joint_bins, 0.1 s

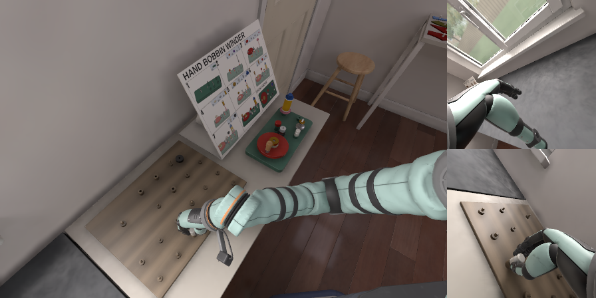R joints 9 24 -2 118 38 -105 66, 447 -317 38, 0 0 -100, 94 -35 0, 9, tips 13 29 104, 20 51 105, 6 51 105. L joints 68 -15 26 107 43 -162 57, 538 159 318, 0 0 -100, -100 0 0, 81, tips 13 10 103, 18 -89 104, 3 -90 105. Torso joints 266. Base. Camera 402 -136 612, -7 -60 -79, -100 8 3

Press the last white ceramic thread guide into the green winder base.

130 127 131 132 133 120 129 0 128 128 128 128 128 128 128 128 128 128 128 128 128 128 128 128 255 128 128 128 128 128 128 128 128 128 128 128 128 128
